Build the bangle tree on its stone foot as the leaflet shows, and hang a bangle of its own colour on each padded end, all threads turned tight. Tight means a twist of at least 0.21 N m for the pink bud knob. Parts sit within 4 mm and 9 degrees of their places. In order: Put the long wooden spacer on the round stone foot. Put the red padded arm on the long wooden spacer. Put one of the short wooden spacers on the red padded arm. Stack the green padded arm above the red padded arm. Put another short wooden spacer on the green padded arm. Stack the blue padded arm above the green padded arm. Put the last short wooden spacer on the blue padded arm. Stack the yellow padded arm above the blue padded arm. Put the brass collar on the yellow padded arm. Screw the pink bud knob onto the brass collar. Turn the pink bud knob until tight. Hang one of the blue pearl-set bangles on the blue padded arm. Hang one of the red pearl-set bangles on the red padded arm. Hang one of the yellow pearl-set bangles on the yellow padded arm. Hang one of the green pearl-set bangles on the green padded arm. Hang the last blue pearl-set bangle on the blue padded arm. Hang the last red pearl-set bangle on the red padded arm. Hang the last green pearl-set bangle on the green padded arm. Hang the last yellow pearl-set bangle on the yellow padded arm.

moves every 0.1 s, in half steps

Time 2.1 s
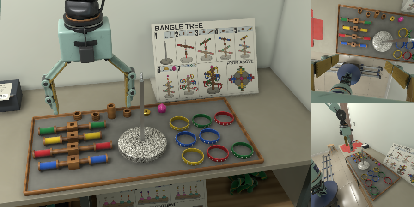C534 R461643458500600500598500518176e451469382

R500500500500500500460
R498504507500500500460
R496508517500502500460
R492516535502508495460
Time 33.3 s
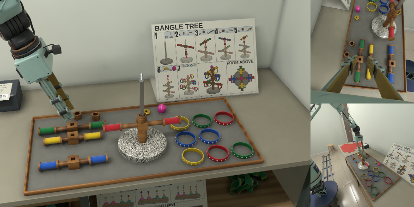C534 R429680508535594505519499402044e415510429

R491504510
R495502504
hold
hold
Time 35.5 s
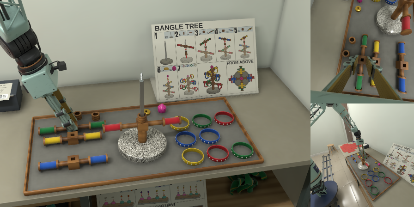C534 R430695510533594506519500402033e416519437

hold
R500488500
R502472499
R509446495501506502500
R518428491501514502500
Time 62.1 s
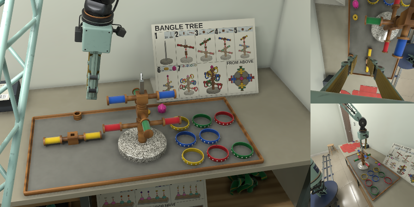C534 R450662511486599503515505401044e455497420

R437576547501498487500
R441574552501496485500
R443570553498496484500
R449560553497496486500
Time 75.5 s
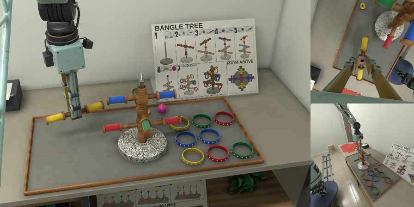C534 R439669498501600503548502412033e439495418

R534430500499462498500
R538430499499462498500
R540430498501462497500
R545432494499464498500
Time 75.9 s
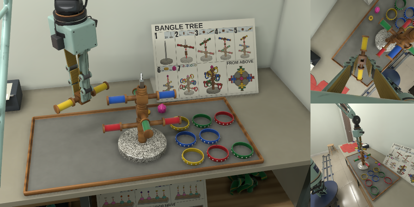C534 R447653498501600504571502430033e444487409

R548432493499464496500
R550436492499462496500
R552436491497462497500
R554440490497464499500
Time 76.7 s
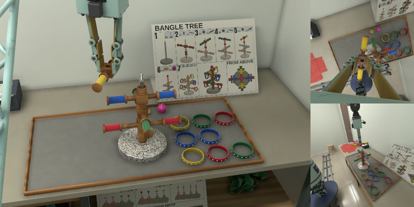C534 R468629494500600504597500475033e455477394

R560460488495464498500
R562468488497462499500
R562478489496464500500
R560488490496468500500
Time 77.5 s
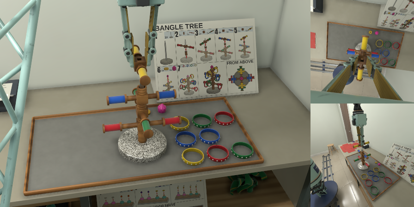C534 R492621490499600500598501519033e465477392

R506502500499500498500
hold
hold
hold
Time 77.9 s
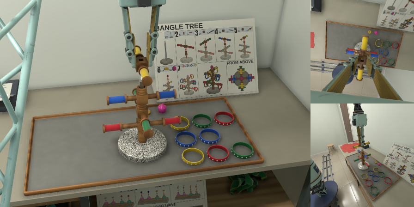C534 R493621490500600500598500519033e465477392

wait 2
R500510500
R499518498
R500528500
R500530500
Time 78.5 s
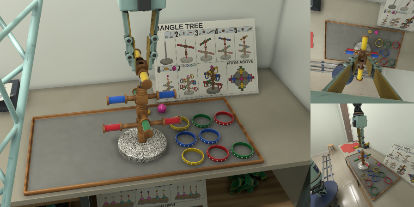C534 R493625490500600500598500519033e466478393

R500532500
R499530498
R500532500
R501534502
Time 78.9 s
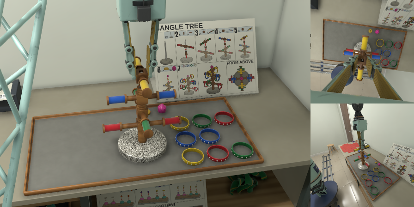C534 R493631490500600500598500519033e466480396

R500528500
R500520500
R500512500
R500506500500500500511
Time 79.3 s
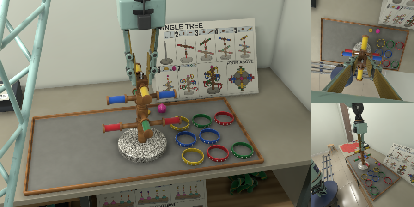C534 R493637490500600500598500519033e467482398

hold
hold
hold
hold
hold
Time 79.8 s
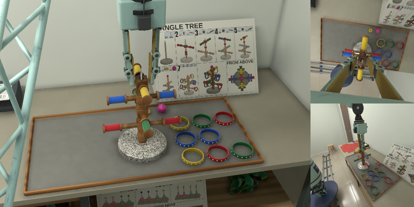C534 R493637490500600500598500519044e467482398

R500490500
R501476502
R504462509
R509458524498502501500
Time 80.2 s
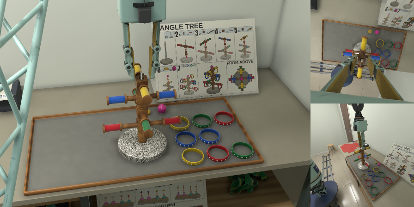C534 R493632491500600501598500519044e467480397

R519464551496508501500
R529476572496514501500
R539498586496518501500
R544516590498520501500
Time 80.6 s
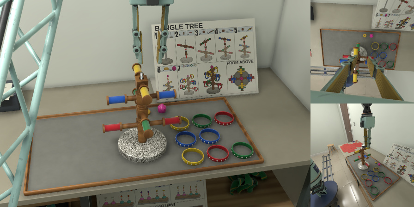C534 R499626504499600497599501510044e470487406

R545542586498520501500
R538562573500518500500
R528582558502516499500
R517594545504512499500
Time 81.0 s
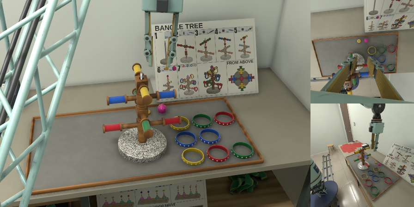C534 R507638519497600495600503497044e477504422

R505602537505508496500
R494604530505506496500
R481602529507504497500
R474602529507502497500
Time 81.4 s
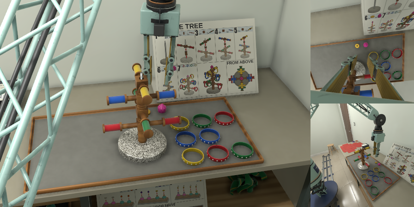C534 R506659527498600496600502492044e478516432

R465598532507500497500
R462590536506498498500
R465576532506498498500
R470560528
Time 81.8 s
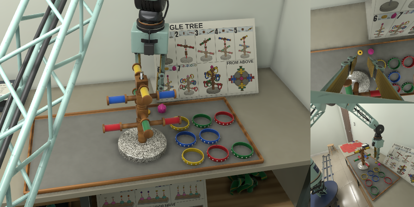C534 R498679534499600499600500493044e475527440

R477540519
R488524513
R494510507
R497504503502500499500
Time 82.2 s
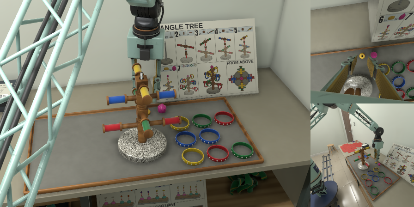C534 R495684537500600500600500493044e473531443

hold
hold
hold
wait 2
R500508500
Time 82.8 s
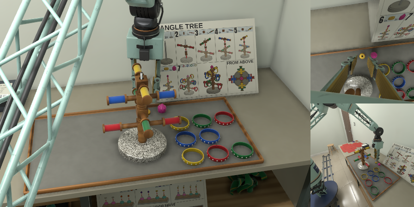C534 R495684537500600500600500493044e473531443

R500518500
R500534500
R500546500
R500552500
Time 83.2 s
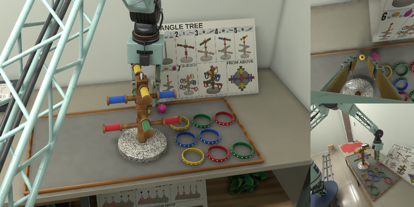C534 R495689537500600500600500493044e474534445

R500548500
R500534500
R499520498502500499476
R500510500
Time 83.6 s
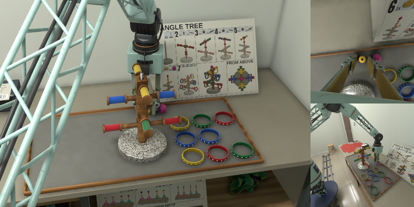C534 R495698537500600500600500493044e474539448

R500504500
hold
hold
hold
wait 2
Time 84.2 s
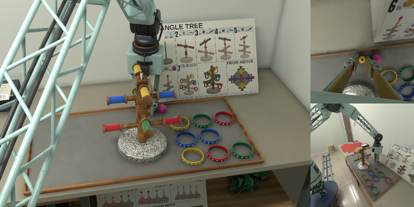C534 R495698537500600501600500493030e474539448

R499490498
R500478500
R507462508501500502500
R515452516
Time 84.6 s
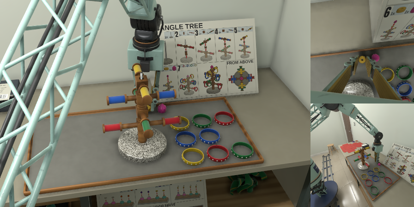C534 R496693538500600501600500493030e474536446

R527432522502504506500
R537414520507506506500
R541402506507504508500
R536398493507504506500
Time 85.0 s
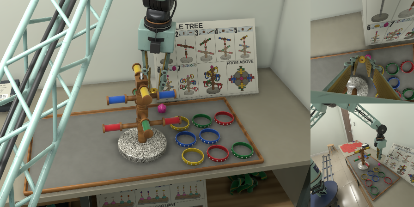C534 R503675540496600505599505490030e479530441

R529396476504504505500
R521396464
R513402455
R507404446495498498500
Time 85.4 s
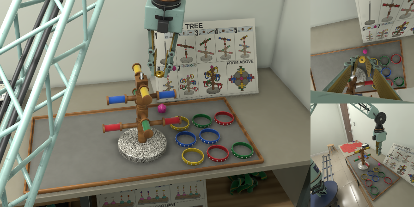C534 R508653532495600508599506489030e481514429

R499410434492496496500
R490416429492496495500
R482424423492496495500
R472430419489496493500
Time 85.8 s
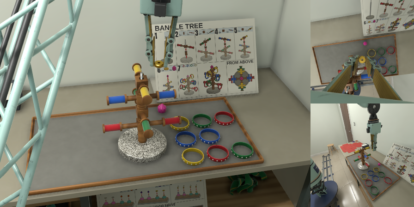C534 R506638519498600506600503491030e476497415

R463438413490496495500
R457450414490496497500
R457464424
R458476439
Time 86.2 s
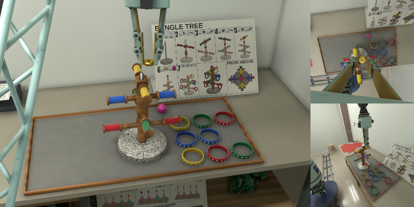C534 R497626500501600503600499493030e469483401

R470488460
R483494477
R492500490
R496500495
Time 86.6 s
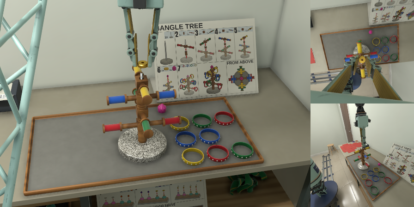C534 R494624495500600501600500493030e466480396

hold
hold
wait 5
R499498492
R497494482
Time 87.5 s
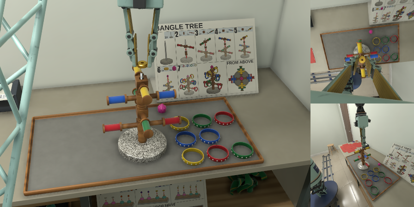C534 R493624495500600500600500493030e466480396

R497494475
R497500475500502500500
R498510484
R499514492
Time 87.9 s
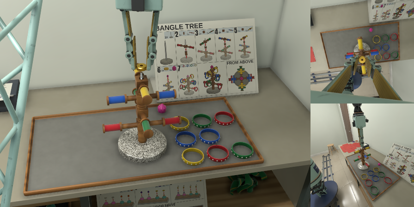C534 R493624490500600501600500492030e465477393

R499512498
R500506500
hold
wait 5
R502502499
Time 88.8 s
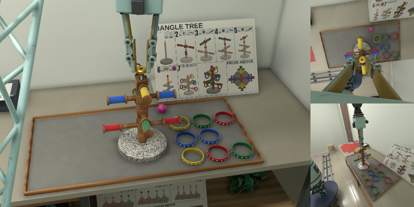C534 R493626490500600501600500492030e466478394

R502504499
R500508500
R500508500
R501510502
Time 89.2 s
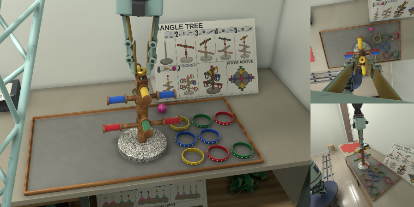C534 R493627490500600501600500492030e466478394

R500510500
R500510500
R500508500
R500510500
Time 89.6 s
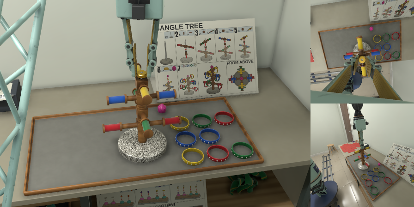C534 R493630490500600501600500492030e466479395

R500510500
R500510500
R500508500
hold
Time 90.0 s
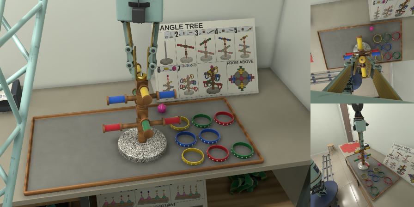C534 R493632490500600500600500492030e466480396

hold
hold
R500500500500500500514
hold
hold
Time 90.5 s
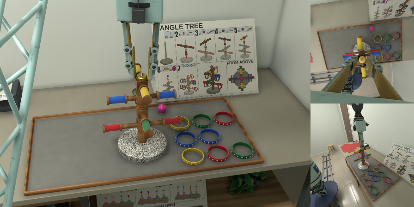C534 R493632490500600501600500492044e466480396

hold
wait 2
R500488500
R501474502
R507466512
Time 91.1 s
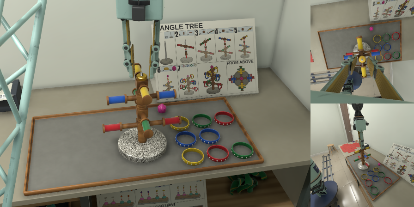C534 R493629490500600501600500492044e466479395

R515470529
R532486556499496498500
R545506575499494496500
R551534585498492494500
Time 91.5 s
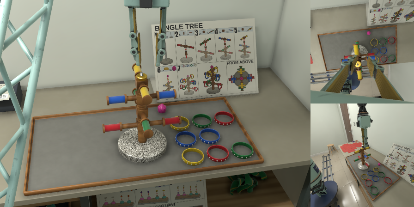C534 R499626500501600500600499495044e469484401

R552556583498490494500
R547574574500490496500
R542588566501488497500
R533596558504486499500
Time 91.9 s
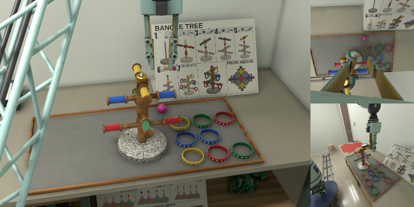C534 R508637515503600497600497501044e476500419

R525602555504486499500
R517604551504486500500
R511604551505484502500
R503604552507484502500
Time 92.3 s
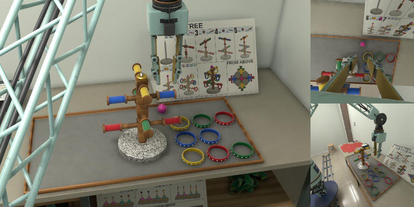C534 R513661527501600497599499513044e481517432

R496602551507488502500
R490588547505494502500
R490570542
R490548531
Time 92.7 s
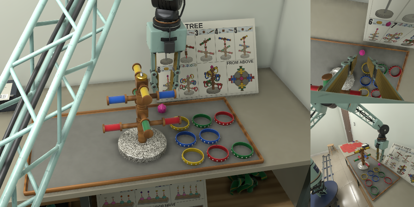C534 R511679537499600498598501518044e482533442

R492528518
R495514508504498499500
R498504505
hold
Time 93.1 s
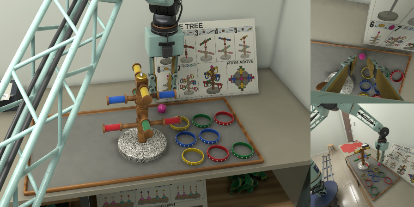C534 R510683540500600499598500519044e482536444

hold
hold
hold
hold
R500508500
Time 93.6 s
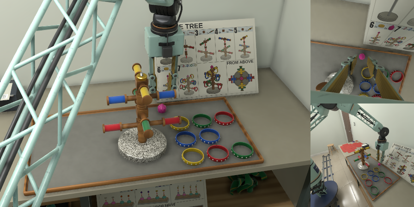C534 R510683540500600500598500519044e482536444

R499520498
R497536499
R497548499
R499552498
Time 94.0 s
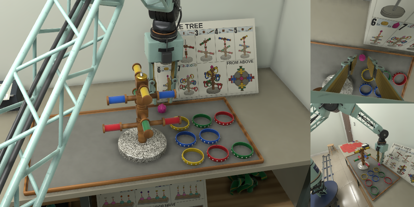C534 R510689540500600500598500519044e482539446

R500548500502502499500
R500532500
R500522500500500500476
R500512500
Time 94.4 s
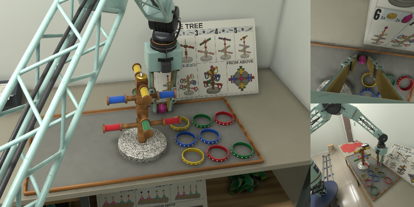C534 R510697540500600500598500518044e483544448

R500506500
R500500500502500499500
hold
hold
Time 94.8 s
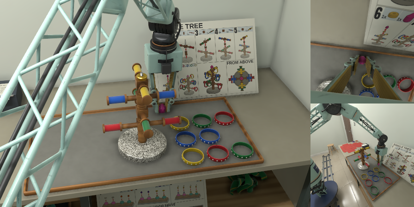C534 R510698540500600500598500519029e483544448

hold
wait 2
R500488500
R499472498
R500446496500496500500
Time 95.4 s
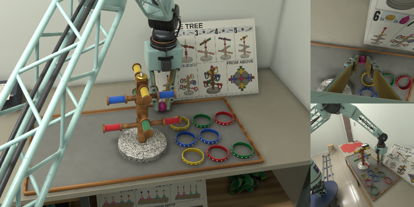C534 R510694539500600501598500519029e483542447

R502426493500490500500
R501408487502480499500
R501402480503472497500
R500406477503466497500
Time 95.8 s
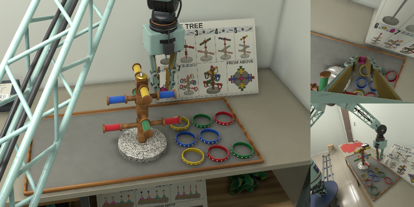C534 R510675536502600504594497535029e481528439

R497412475503464497500
R496416472500464496500
R493412469500464496500
R490412467499464496500
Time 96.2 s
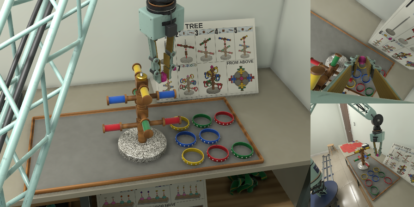C534 R509656530504600508581492559029e478512429

R489414464497462497500
R486416463497462497500
R485416459497464499500
R481418456496464500500
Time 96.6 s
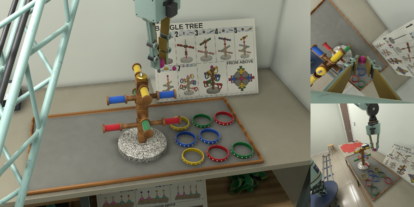C534 R506640523504600509564491576029e474498417

R478422453495462498500
R472428449493462498500
R467436446492464501500
R466450442490464502500
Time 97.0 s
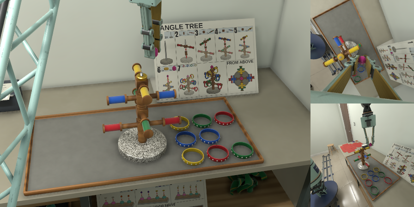C534 R500624511503600507537492592029e469486405

R462462439490464502500
R462476437491464504500
R462494439491468504500
R464514443491476504500
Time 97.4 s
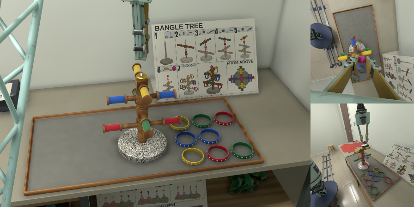C534 R492620498501600504513496599029e465479395

R466524449491484504500
R475522462494490502500
R485516478497496503500
R494508489
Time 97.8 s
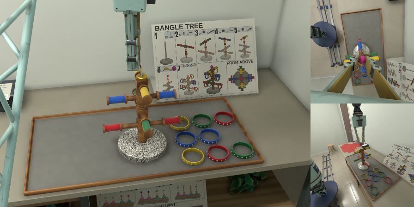C534 R487624490500600501507499600029e463477393

hold
hold
R500500500
hold
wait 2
